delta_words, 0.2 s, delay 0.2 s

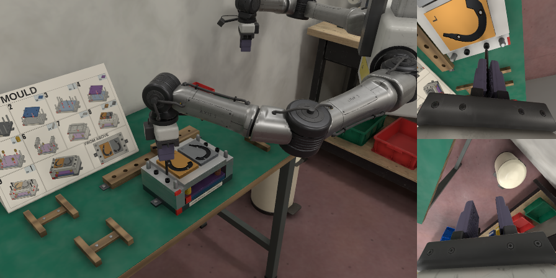R 151 567 1499, 0 100 0, -3 0 100, 31. L -105 582 793, -1 100 0, 27 0 -96, 6. Base. Camera 754, 0 56 83, 100 -1 0

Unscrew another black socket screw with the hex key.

R right 0 L down 14 tipaway 0 close 6 B500500500
